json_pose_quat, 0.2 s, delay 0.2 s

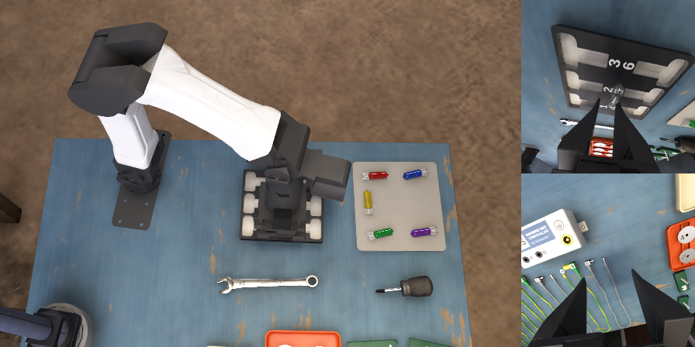R 397 -296 115, -2 0 -100, 1 100 0, 75. L 324 262 26, 2 -30 -95, 100 10 -1, 27. Camera 346 -56 989, -7 37 -93, 99 16 -1
{"right": {"position": [0.397, -0.296, 0.115], "rotation": [0.011, -0.006, -1.000, -0.001], "gripper": 0.075}, "left": {"position": [0.324, 0.262, 0.026], "rotation": [0.109, 0.663, 0.732, -0.109], "gripper": 0.027}}

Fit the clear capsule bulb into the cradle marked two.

{"left": {"position": [0.312, 0.267, 0.056], "rotation": [0.082, 0.551, 0.824, -0.102], "gripper": 0.026}}
